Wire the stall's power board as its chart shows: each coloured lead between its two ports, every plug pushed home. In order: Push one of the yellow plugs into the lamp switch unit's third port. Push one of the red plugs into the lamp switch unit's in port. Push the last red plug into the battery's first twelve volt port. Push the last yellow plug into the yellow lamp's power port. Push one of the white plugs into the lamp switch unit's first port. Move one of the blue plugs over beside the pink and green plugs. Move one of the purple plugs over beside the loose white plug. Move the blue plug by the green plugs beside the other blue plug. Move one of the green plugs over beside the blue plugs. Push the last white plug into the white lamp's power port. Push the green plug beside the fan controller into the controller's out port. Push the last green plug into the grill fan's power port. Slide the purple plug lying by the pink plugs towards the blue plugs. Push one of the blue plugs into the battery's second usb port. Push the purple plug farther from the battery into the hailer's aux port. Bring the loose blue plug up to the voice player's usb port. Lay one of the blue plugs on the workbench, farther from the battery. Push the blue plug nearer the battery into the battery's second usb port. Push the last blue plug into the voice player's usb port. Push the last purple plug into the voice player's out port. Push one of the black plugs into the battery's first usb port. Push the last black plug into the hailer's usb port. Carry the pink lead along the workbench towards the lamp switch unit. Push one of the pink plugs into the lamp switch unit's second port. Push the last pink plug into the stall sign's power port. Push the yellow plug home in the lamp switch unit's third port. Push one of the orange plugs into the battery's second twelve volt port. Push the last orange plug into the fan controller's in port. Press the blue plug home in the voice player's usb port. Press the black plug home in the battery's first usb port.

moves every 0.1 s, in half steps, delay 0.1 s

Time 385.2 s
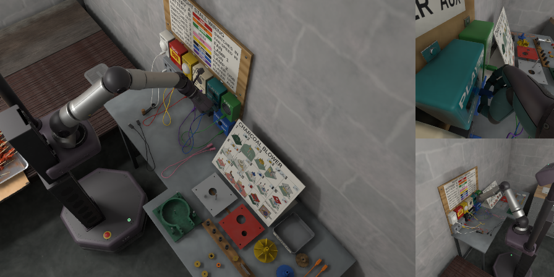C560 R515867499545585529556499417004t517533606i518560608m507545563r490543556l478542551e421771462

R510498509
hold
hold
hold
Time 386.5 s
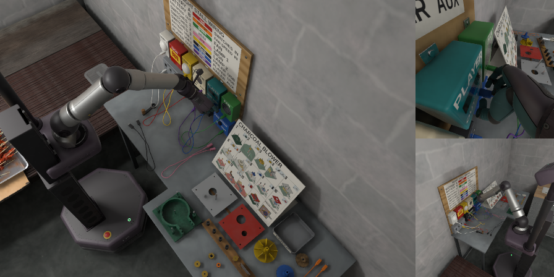C560 R514866499545583533559500419015t516526606i517568608m507544568r490541559l478541554e420769460

R423438450i500499500m500499505r500500504l500500503
R397444445r500500502l500500502
R382460445500496500500r500500502
R374490462498486501500m500500501r500500502l501500501
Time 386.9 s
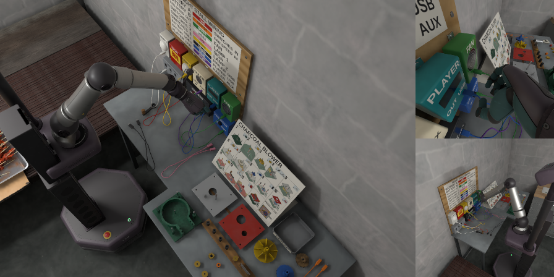C560 R502857492546582534559500419013t517527606i517567607m507543573r490541564l478540558e410759456

R374522479497476499500l501500501
R383554501496466500500r500499501
R397578517495458498500l500499501
R410592529495452498500e540522486
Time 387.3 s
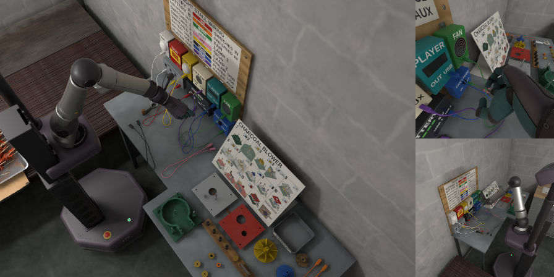C560 R484860489542582538569498427013t517527606i517567608m507543574r490540566l479540559e398751453

R420600536495452498500e566542481
R440606542497454499500
R464614550499458498500
R492618553500466500500
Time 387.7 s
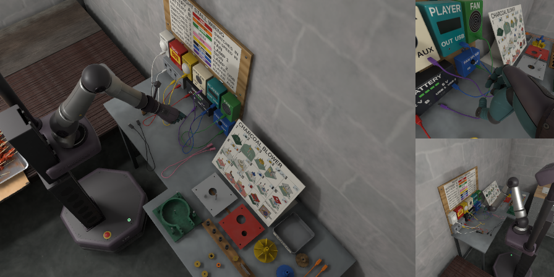C560 R472876495533583544585495447013t517527606i517567608m507543574r490540566l479539559e407756451

R511618554500474500500
R529612555502480499500
R539604557502484499500
R552588563502488499500
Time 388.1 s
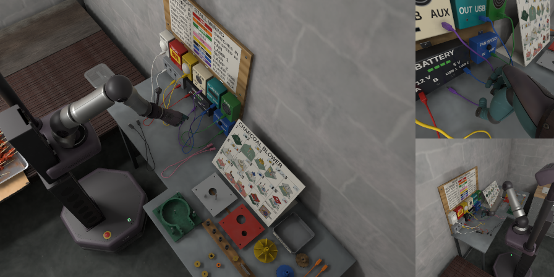C560 R473895504526583549592495460013t517527606i517567608m507543574r490540566l479539559e423772453

R561570568
R560550562
R551534550
R533520532
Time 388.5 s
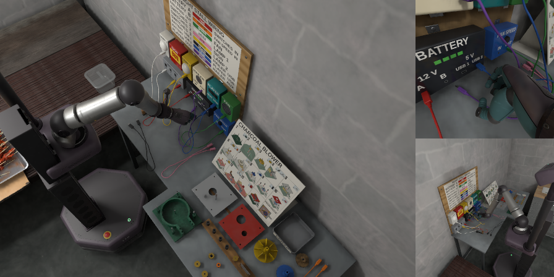C560 R483906514524583550593496464013t517527606i517567608m507543574r490540566l479539559e432786458

hold
hold
hold
hold
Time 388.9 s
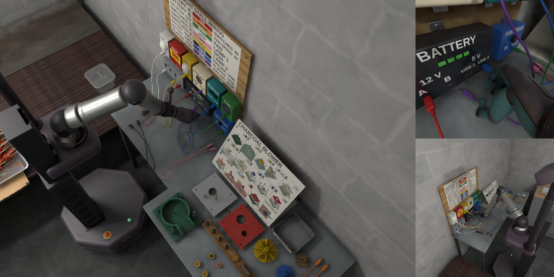C560 R486908517524583550593495464013t517527606i517567608m507543574r490540566l479539559e433789462

R502508516499502498500
R508518534499504498500t500504499i500496499m500500499e508526529
R511526547t500501500i500499500m499500500
R511530547500504500500t501506498i501495498m500500499r500501499l500500499
R511530541t500499500i500500501m500500501r500501500l501500500
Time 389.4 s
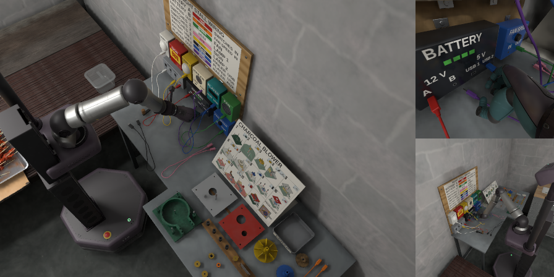C560 R487910521525583550593495463010t517529606i518565607m506543574r490540566l479539559e434792465

R509526531t500503499i500496499m500500499r500500499l501500499
R506518519t500498501i500502501m500501501r500500501l500500501
hold
hold
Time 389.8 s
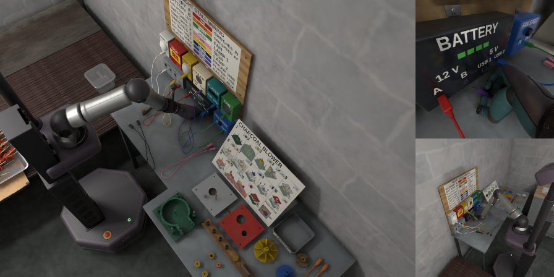C560 R489915527525583550592495461007t518531605i518563607m506543573r490540565l479539559e435798470

hold
hold
Rt500504500i500495500
R499500498
Ri500495500
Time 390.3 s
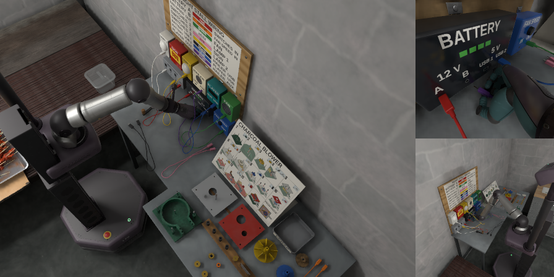C560 R489915527525583550592495462008t518530606i518564608m506544574r490540566l478539560e435798470

Rt500502500i501495500
Ri500495500
Rt499498500i500495500
Rt499500499i500498498
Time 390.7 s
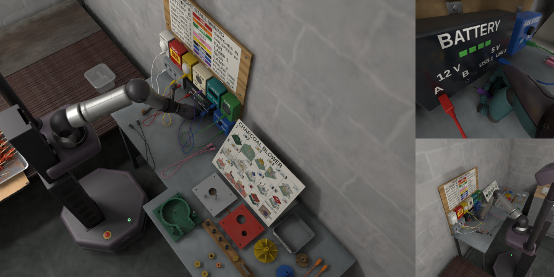C560 R489915527525583550592495461002t518534606i518558608m506544574r490540566l478539560e435798470

Rt500506497i501495496m500500497r500500497l501501498
Rt501511495i502492494
Rt501510496i502491495m500500497r500500497l501500497
Rt500506498i501494497m500500497r500500497l500500498
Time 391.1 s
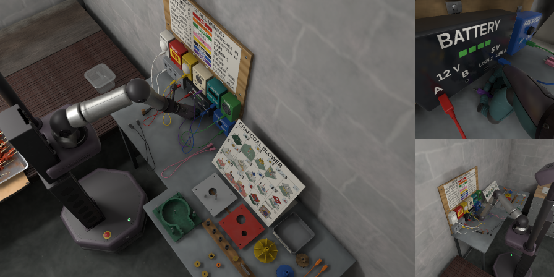C560 R489915527525583550592495461000t518535605i519556607m507544572r490541564l479540558e435798470

Rt500504499i500495498m500500497r500500497l500500498
Rm500500497r500500497l500500498
Rm500500497r500500497l501501498
Rm500500497l500501498
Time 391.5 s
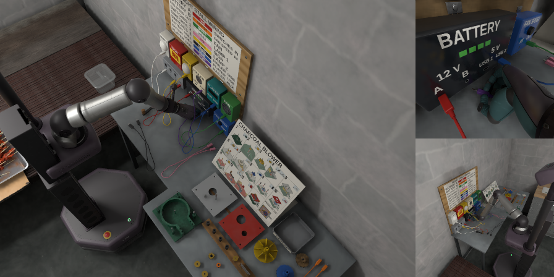C560 R489915527525583550592495461000t518535606i519556608m507544568r490540561l479540555e435798470

Rm500500497r500501497l500501498
R492496492
R482488477m500501497l500501498
R469474457t500505498i501494497r499501499
R457458438
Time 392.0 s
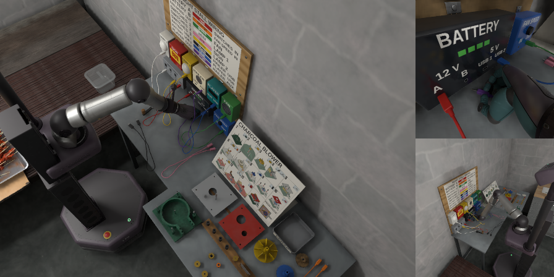C560 R488915526525583550592495461000t517535606i519556608m507545564r490541557l478541552e435798469

R447446425
R442438418t501505498r500501499
R443426415502504499500t501507497i501493496
R448414417507508497500t502508497i502492496
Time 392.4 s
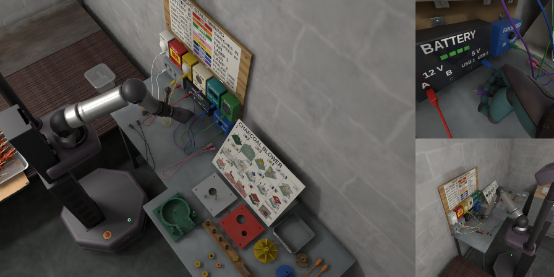C560 R481908516526583549592495461001t517535606i519556608m507545562r490542556l478542551e433788462

R460398424515518494500t502509496i502490495e450416432
R469386431520524492500t501510495i502489494e443416435
R478376438526532489500t502512494i502488493e433414443
R484372442528534488500i503488492e424412453
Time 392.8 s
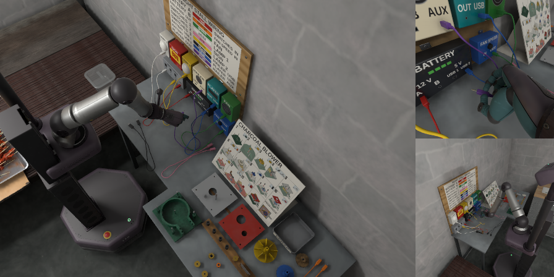C560 R474893504531579552589495454000t517535606i519556608m507545562r490543556l478542551e426775452

R500374452525536487500e419416467
R522378465521534489500
R548392480514532492500
R570406497509528496500t501510495i502489493
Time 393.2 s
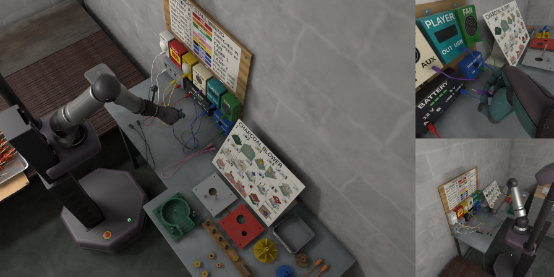C560 R474873496546569555578497438000t517535606i518556608m507545562r490543556l478542551e414762446

R585424512503522501500t501507497i502493496
R591440521498520505500t501505497i500494496
R584466526491516510500t501505498
R568496528485510517500
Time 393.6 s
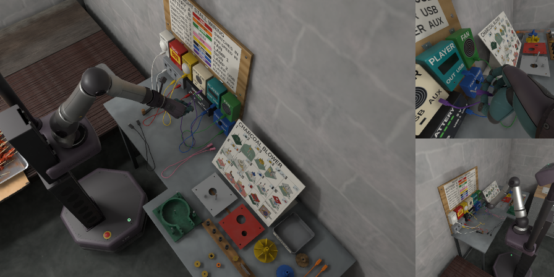C560 R487860496554568550569499428000t517535606i520556608m507545562r490543556l478542551e407756448

R554522530481504523500
R543538530479502528500
R539538531482500525500
R536534530488500518500
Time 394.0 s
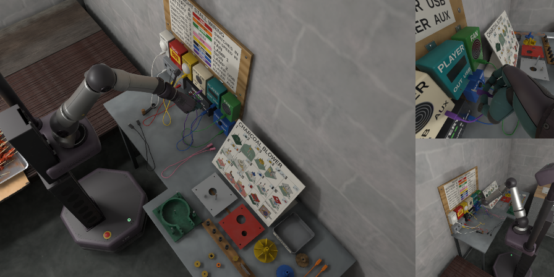C560 R497861500548577541566499425001t517535606i519556608m507545562r490543556l478542551e411760454

R530524524493500509500
hold
R507504506498500501500
hold
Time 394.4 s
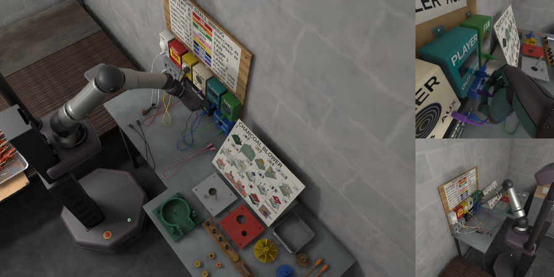C560 R502866504542583537566500425001t517535606i519556608m507545562r490543556l478542551e416765458

hold
hold
R503498501499502503500t502508496i502492495
R507498501495506504500
R510496502494508507500t502509496
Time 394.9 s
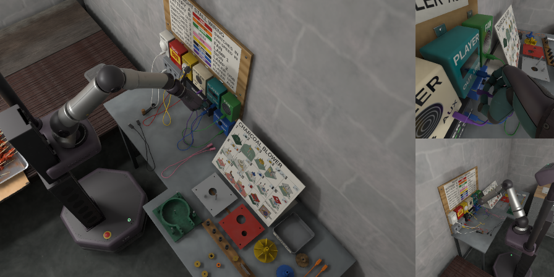C560 R502866505542583536566500424001t517535606i519556608m507545562r490543556l478542551e416765458

R510496502494510507500
R507498501496506506500
R505498502497504503500
R503500503
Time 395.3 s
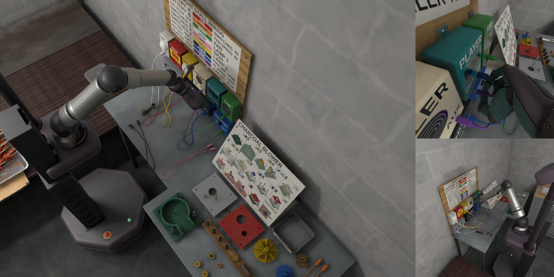C560 R504866505541586532562500422000t518535606i520556608m507545562r490543556l478542551e418767459

R504498505
R504498505500506500500
R507498506500510500500
R507498506500512500500i501491494
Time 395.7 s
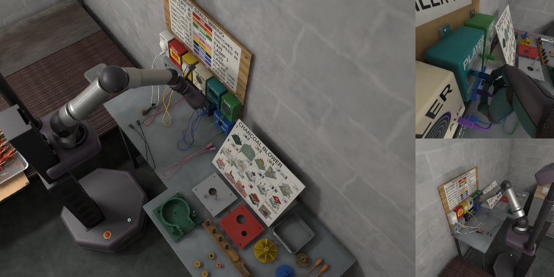C560 R505866505540586531561500421000t518535606i520556608m507545562r490543556l478542551e418767460

R508498508500510500500t502511494i501489493
R508498508t503513493i502487492
R506498510t503514493i501486491
R506498508t504516491i502484489
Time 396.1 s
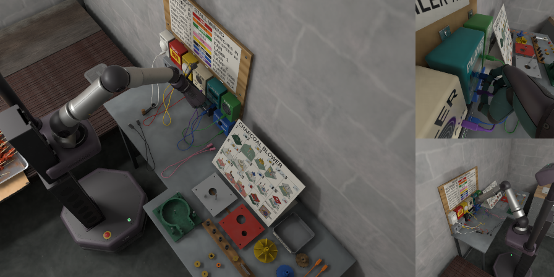C560 R506866506542586529557500418000t517535605i520556608m507545562r490543556l478542551e420769462

R506498508t504518490i504483488
R508498510
R508498510
R508498510
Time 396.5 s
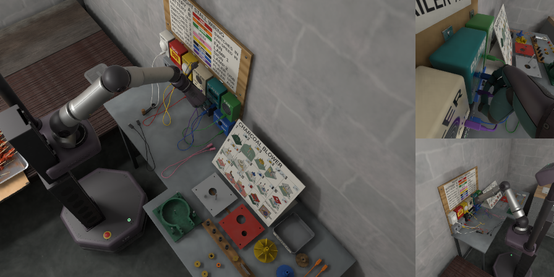C560 R506866507542586528556500417000t517535606i518556608m507545562r490543556l478542551e420770462

hold
hold
hold
hold
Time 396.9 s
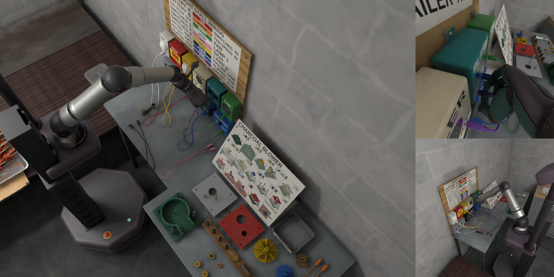C560 R507866507542586528556500417000t516536606i518556608m507545562r490543556l478542551e420770463

hold
hold
hold
hold
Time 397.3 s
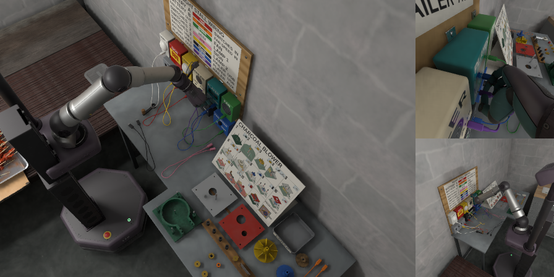C560 R507866508542586528556500417000t517535606i518556608m507545562r490543556l478542551e420770463

R502498506t505519488i505481486
R505500507t505521487i505480485
R506500508
R508498510
R509498511
R510498513
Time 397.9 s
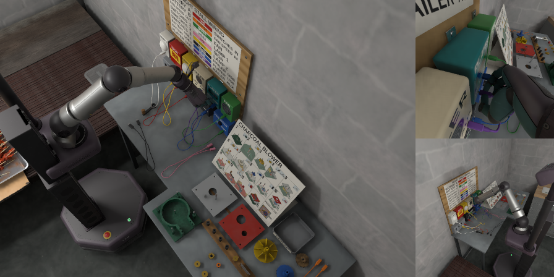C560 R507866508542586528556500417000t516536606i518556608m507545562r490543556l478542551e421771463

R510498513
R506500510
hold
hold
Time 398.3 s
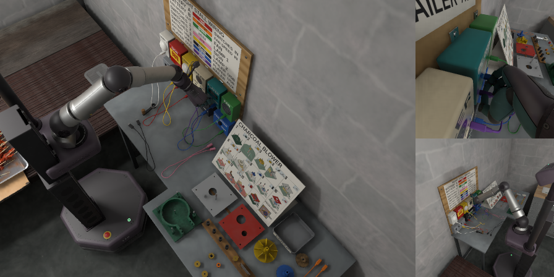C560 R508866508542586528556500417000t516536606i518556608m507545562r490543556l478542551e421771463

hold
R505498507t503511494i503489493
R502498504t501500500i500499500
R501498502t500497500i498502500
R499498498t500495502i496504500
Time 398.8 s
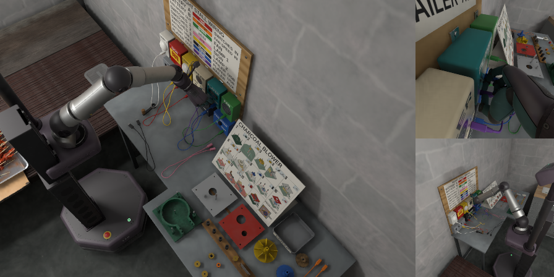C560 R508866509542586528556500417000t516535605i521556609m507545562r490543556l478542551e421771463

R496498495504496494500t500490501i499512499m500499503r500499502l500499501
R492496490508494488500t501494501i498512499m500499506r500497503l500500503
R482482482508494488500t501497500i498508500r500498506l500499504
R468468470i498505500m500500506r500499504
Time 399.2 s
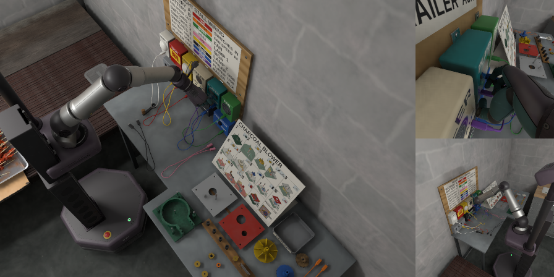C560 R508866509544584531558500419013t517527607i518566607m507544567r490540558l478541553e420770463

R446448459503492497500m500500506l501498504
R425440455502484499500i500499500r500500502
R411454459499472498500r500500502l501499503
R406482467499462498500r500500502e431442453
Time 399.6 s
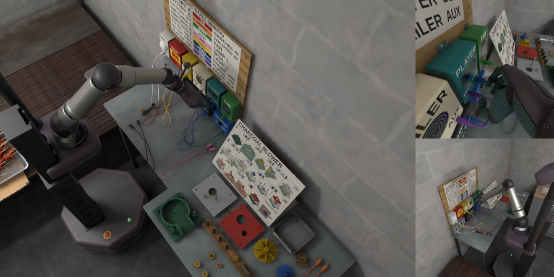C560 R500859503545582535562500422014t517527607i517569607m507544573r490540563l479539558e413762458

R407514480499454498500i500499500r500500502e450460458
R407536489500450500500r500500502l500500501e469476461
R406550493498448501500e483488459
R406554493498448501500e497500451
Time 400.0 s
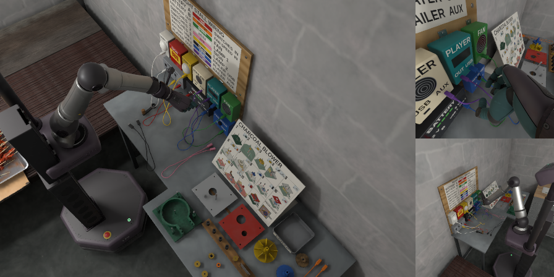C560 R485860500536582544579498439014t517527607i517567608m507544574r490540565l479539559e404754451

R406556493498448501500
R407556495500448500500
R407556495500448500500
R408556497500448500500
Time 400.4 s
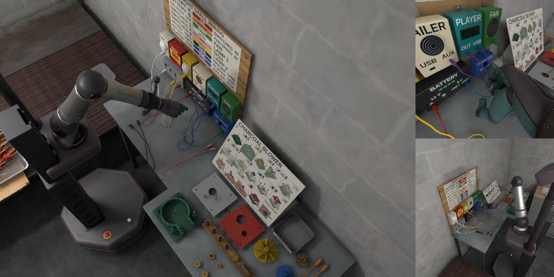C560 R471869500522583551593498463014t517527607i517567608m507544574r490540566l479539560e404755443

R408554497500448500500
R409552499500448500500
R409552499501448497500
R409552499501448497500
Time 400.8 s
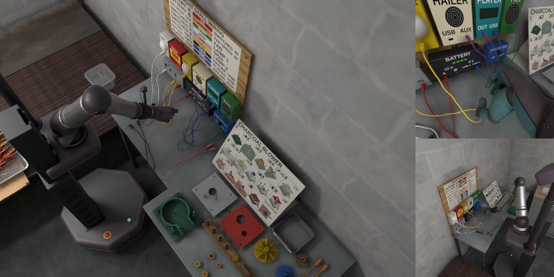C560 R456878500507583555599498490014t517527607i517567608m507544574r490540566l479539560e409761431

R409554499501448497500
R409554499502448499500
R409554499502448499500
R409554499502448499500
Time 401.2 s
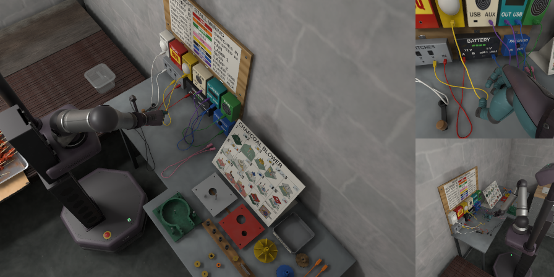C560 R441887500493583555598497518014t517527607i517567608m507544574r490540566l479539560e415771418

R409554499501448497500e518588423
R409554499501448497500
R409554499501448497500
R409554499500448500500
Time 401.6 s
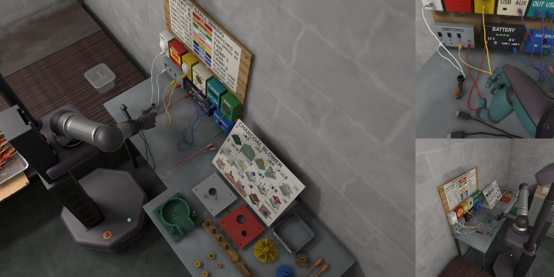C560 R427895499479583551589495545014t517527607i517567608m507544574r490540566l479539560e418784406

R411554500500450500500
R414552501500452500500
R426544500499460498500
R442534500499468498500
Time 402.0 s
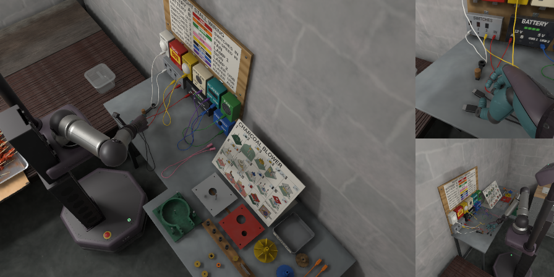C560 R412904499466583544574495567014t517527607i517567608m507544574r490540566l479539560e420797398

R463522500500480500500
hold
R494504500500496500500
hold
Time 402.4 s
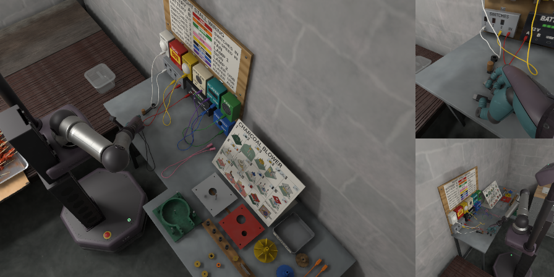C560 R407907499461583540566495575014t517527607i517567608m507544574r490540566l479539560e421804396

hold
hold
R500518496
R501536493
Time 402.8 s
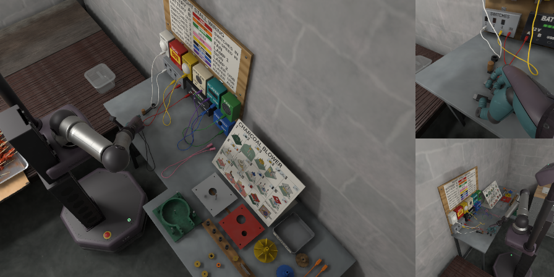C560 R407908499461583540566495575014t517527607i517567608m507544574r490540566l479539560e421804396

R498546496
R494542500
R493530505
R494516502
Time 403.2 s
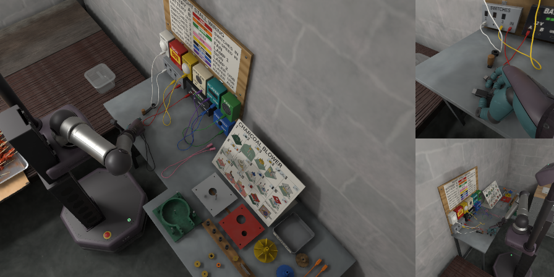C560 R406914499461583540566495575014t517527607i517567608m507544574r490540566l479539560e422810396

hold
hold
R496508502496500500500r500501501
R496506502491500495500
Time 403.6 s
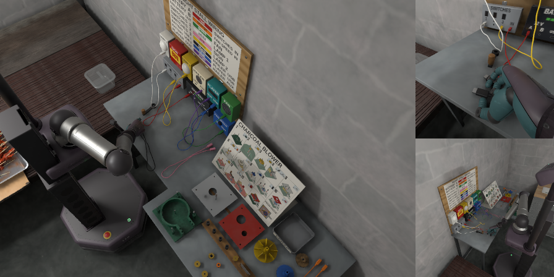C560 R406914499463583540566493575014t517527607i518567607m507544574r490540566l479539560e423812396

R496506502491500493500i500499502
R496506502488500492500i499499502
R496506502488500492500
R496506502488500492500
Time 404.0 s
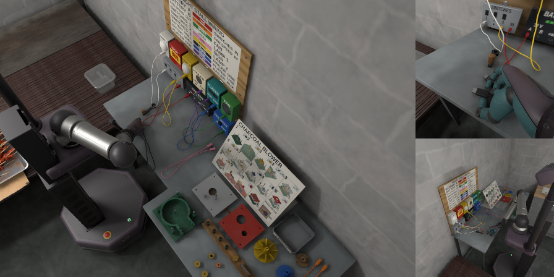C560 R407914499467587537566493575013t517527607i517567608m507544574r490541567l479539560e426807402

R498508501491500493500
hold
hold
hold
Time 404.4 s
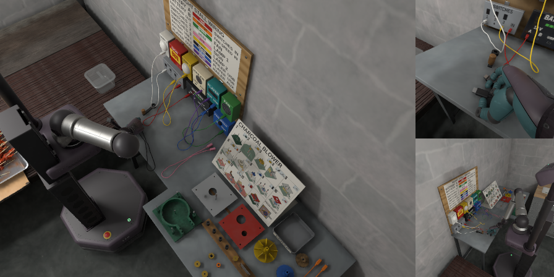C560 R407915499471589535566493575013t517527607i517566608m507544574r490541567l479539560e429803410

hold
R497502499i500499500
R495498498498500505500t500504499i500496499r500500499l500500499
R491498495506498515500t500508497i501492497m500500497r500500497l501500497
R489500489514498522500t501512495i502488494
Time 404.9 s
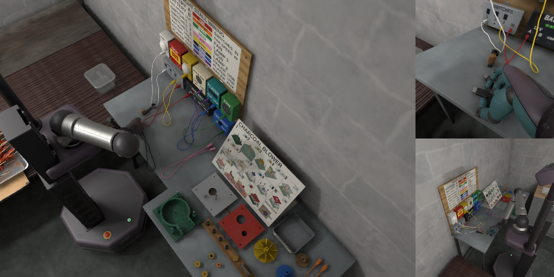C560 R407914499471589534566493575012t517528606i517566608m507544574r490541566l479539559e430802410

R493504488515498520500t500498501i500502501m499500501r500500501l500500501
R496506491i499505502
R498508496t500495502i499505503m500500502
Rt500498501i500502501m500500501
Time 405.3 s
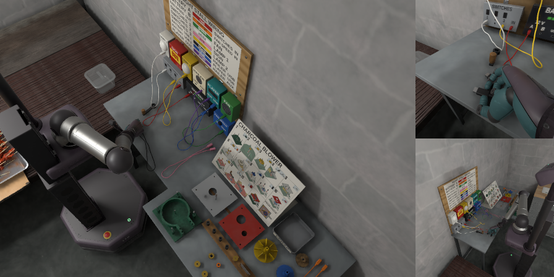C560 R405915497462584539565494575008t517531606i518564607m506544573r490540566l479539559e423811396

hold
hold
hold
Rt499498501r500499500
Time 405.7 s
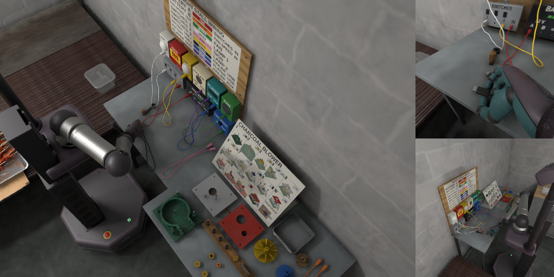C560 R405915497461583540565495575010t518530606i518566608m506544574r490541566l478539559e422812395

Rt499504501i500495500
hold
Ri500495500
Rt499502500i500494499
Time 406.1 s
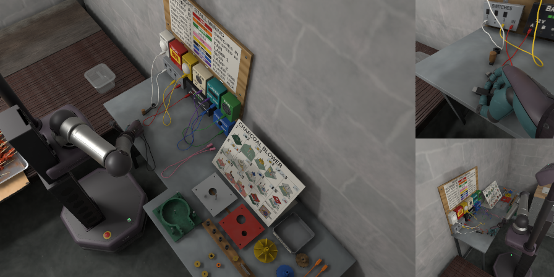C560 R405915497461583540565495576005t518532606i518562608m506544574r490540566l478539559e422812395

Rt499500499i500497498r500501500
Rt500505497i502492496m500500498r500501498l501500498
Rt500511495i502488493m500500497r500500497
Rt500512495i502488493m500500497r500500497l501500497
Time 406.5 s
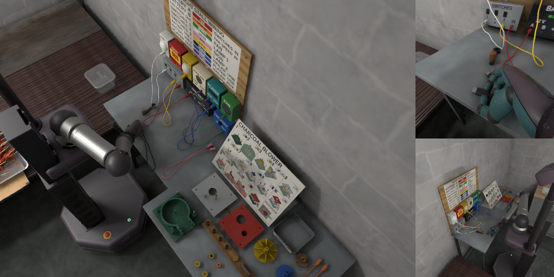C560 R405915497461583540565495575004t518532605i518560608m506544573r490540565l479539558e422812395

Rm500500497r500500497
Ri503487493m500500497r500500497l501500498
Rm500500497r500500497l500500498
Rm500500497r500500497l500500498
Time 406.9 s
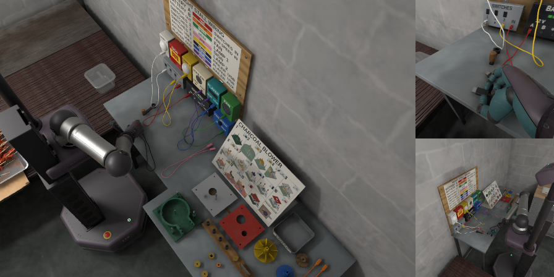C560 R405915497461583540565495576004t519533606i520559608m506544569r490540561l479539555e422812395

hold
Rm500500497r500501497l500501498
R500490500
R501470502
